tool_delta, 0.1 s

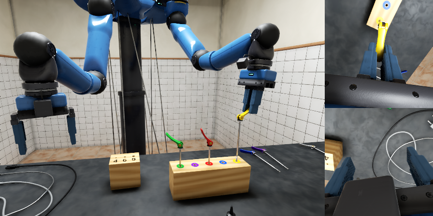R -284 175 406, 0 100 0, -84 0 -54, 94. L 280 120 540, -13 99 -6, -39 1 92, 13. Base. Camera 389, 0 21 98, 100 1 0

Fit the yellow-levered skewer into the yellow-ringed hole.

R500500500 L498500504500500500487 B500500500
